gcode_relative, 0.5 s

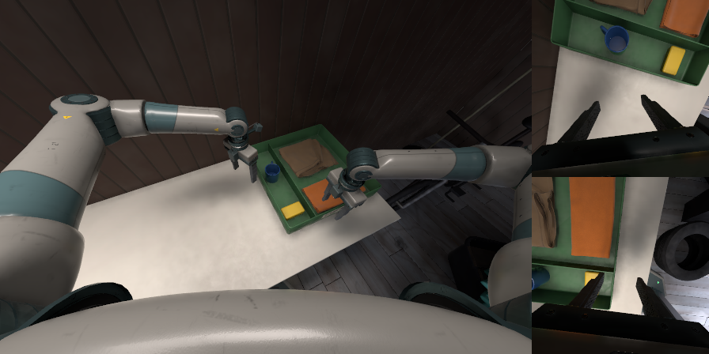R 427 -255 192, 0 0 -100, -92 -38 0, 75. L 577 88 214, 1 -1 -100, -66 -75 0, 95. Base. Head 0 54. Camera 129 -1 814, 58 0 -82, 0 -100 0

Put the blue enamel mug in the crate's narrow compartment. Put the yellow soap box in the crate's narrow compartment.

T1 G91 G1 X-30.5 Y-76.0 Z12.0 A0.4 B-0.2 C-1.0 S74.5
T2 G91 G1 X-60.8 Y59.6 Z8.7 A0.3 B-0.1 C-1.9 S95.4
